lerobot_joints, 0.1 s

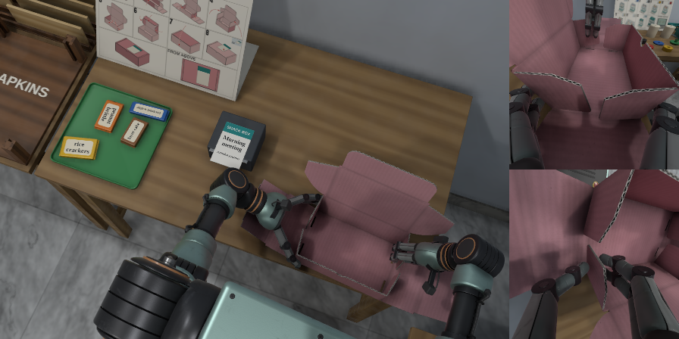R joints 3 -2 84 22 -85 -100, 434 -125 51, 2 41 -91, -15 90 40, 14, tips 0 -16 145, 12 15 147, -12 15 147. L joints 6 7 55 73 -78 -26, 408 99 34, 5 -88 -47, -100 -6 0, 126, tips 0 88 137, 12 -86 139, -12 -80 143. Torso joints 865. Base. Camera 59 91 1279, 33 15 -93, 41 -91 0
{"right_j1.pos": 2.6, "right_j2.pos": -2.4, "right_j3.pos": 83.6, "right_j4.pos": 21.9, "right_j5.pos": -85.2, "right_j6.pos": -99.7, "right_grip.pos": 11, "right_thumb_x.pos": 0.0, "right_thumb_y.pos": -15.9, "right_thumb_z.pos": 145.4, "right_index_x.pos": 11.5, "right_index_y.pos": 14.9, "right_index_z.pos": 146.8, "right_middle_x.pos": -11.5, "right_middle_y.pos": 14.7, "right_middle_z.pos": 146.9, "left_j1.pos": 5.9, "left_j2.pos": 7.5, "left_j3.pos": 55.2, "left_j4.pos": 72.9, "left_j5.pos": -78.5, "left_j6.pos": -26.2, "left_grip.pos": 100, "left_thumb_x.pos": 0.0, "left_thumb_y.pos": 88.2, "left_thumb_z.pos": 137.4, "left_index_x.pos": 11.5, "left_index_y.pos": -86.5, "left_index_z.pos": 139.5, "left_middle_x.pos": -11.5, "left_middle_y.pos": -80.4, "left_middle_z.pos": 142.7, "t1.pos": 864.9, "forward.pos": 0.0, "left.pos": 0.0, "turn_left.pos": 0.0}

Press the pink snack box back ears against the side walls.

{"right_j1.pos": 2.5, "right_j2.pos": -2.4, "right_j3.pos": 83.8, "right_j4.pos": 21.9, "right_j5.pos": -85.2, "right_j6.pos": -99.6, "right_grip.pos": 3, "right_thumb_x.pos": 0.0, "right_thumb_y.pos": -10.8, "right_thumb_z.pos": 145.4, "right_index_x.pos": 11.5, "right_index_y.pos": 8.8, "right_index_z.pos": 146.8, "right_middle_x.pos": -11.5, "right_middle_y.pos": 8.7, "right_middle_z.pos": 146.9, "left_j1.pos": 5.9, "left_j2.pos": 7.5, "left_j3.pos": 55.2, "left_j4.pos": 72.9, "left_j5.pos": -78.5, "left_j6.pos": -26.2, "left_grip.pos": 100, "left_thumb_x.pos": 0.0, "left_thumb_y.pos": 87.6, "left_thumb_z.pos": 136.7, "left_index_x.pos": 11.5, "left_index_y.pos": -83.4, "left_index_z.pos": 140.7, "left_middle_x.pos": -11.5, "left_middle_y.pos": -82.3, "left_middle_z.pos": 141.5, "t1.pos": 864.9, "forward.pos": 0.0, "left.pos": -0.1, "turn_left.pos": 0.0}
